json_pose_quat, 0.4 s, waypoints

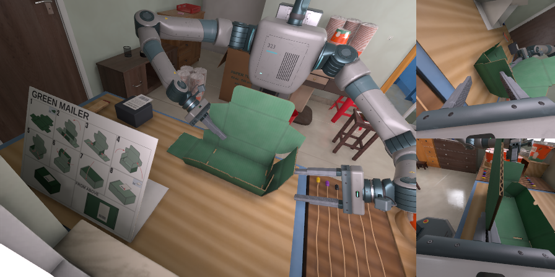R 518 -95 74, 1 87 -50, 100 -1 1, 3. L 643 203 100, -4 -86 -51, -35 -46 81, 80. Base. Camera 1110 28 585, -71 -22 -67, -40 91 13
{"right": {"position": [0.518, -0.095, 0.074], "rotation": [0.350, -0.614, -0.610, -0.357], "gripper": 0.003}, "left": {"position": [0.643, 0.203, 0.100], "rotation": [0.491, 0.853, -0.164, 0.069], "gripper": 0.080}, "base": [0.000, 0.000, 0.000]}

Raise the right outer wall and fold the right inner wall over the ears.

{"right": {"position": [0.517, -0.094, 0.072], "rotation": [0.354, -0.613, -0.611, -0.353], "gripper": 0.001}, "left": {"position": [0.681, 0.146, 0.097], "rotation": [0.549, 0.747, -0.329, 0.179]}}
